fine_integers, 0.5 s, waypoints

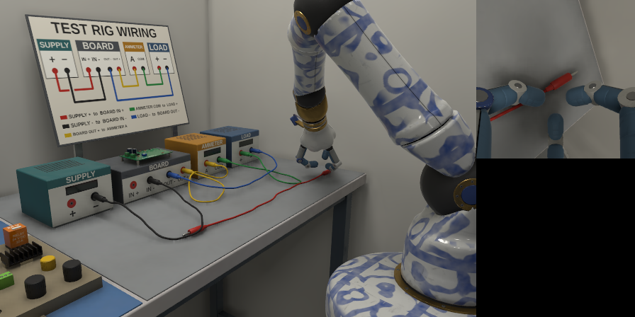R 491 -254 38, 18 -53 -83, -69 -66 28, 26, tips 0 -21 132, 18 10 133, -18 11 133. Base. Camera -138 631 323, 72 -65 -25, -67 -74 0
49140,-25436,3783,24590,-9411,5163,2610,0,-2106,13232,1820,1022,13305,-1839,1058,13288,0,0,0

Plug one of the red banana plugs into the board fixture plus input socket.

49785,-26955,940,23386,-11582,4497,2619,0,-2162,13288,1897,1035,13312,-1827,1060,13294,6,-1,1
